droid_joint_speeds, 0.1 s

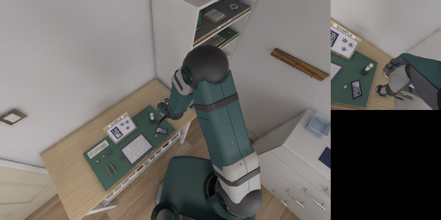R joints -40 43 128 -28 0, 406 313 289, 0 0 -100, 76 64 0, 45, tips 15 17 124, 21 77 125, 4 77 125. Torso joints 935. Base. Camera 6 191 1070, 49 13 -87, 25 -97 0

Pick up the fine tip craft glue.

[0.00, 0.01, -0.01, 0.01, 0.00, 0.53, 0.000, 0.000, 0.000, 0.000, 0.000, 0.000, 0.000, 0.000, 0.000, 0.000, 0.049, 0.000, 0.16]
